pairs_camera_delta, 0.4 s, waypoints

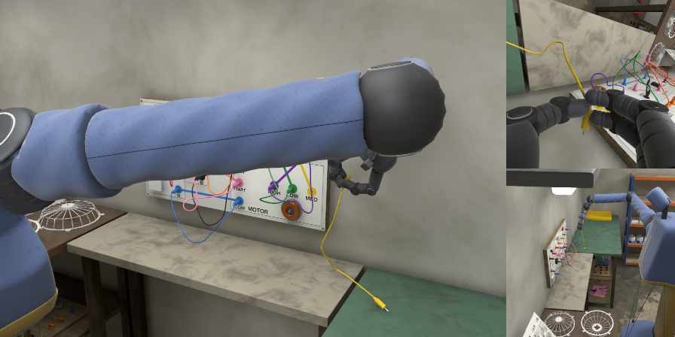R 222 35 1277, -45 57 68, -74 -67 8, 0, tips 0 -13 159, 15 2 160, -15 10 161. Base. Camera 1526, -1 -96 -29

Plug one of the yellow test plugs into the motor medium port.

position x=-27 y=+36 z=+50 rotation rx=+8.3 ry=-3.8 rz=+13.1 thumb thumb_x=+0 thumb_y=+6 thumb_z=-4 index index_x=+0 index_y=-4 index_z=-3 middle middle_x=+0 middle_y=-6 middle_z=-3 | base forward=+0 left=+0 turn_left=+0.0
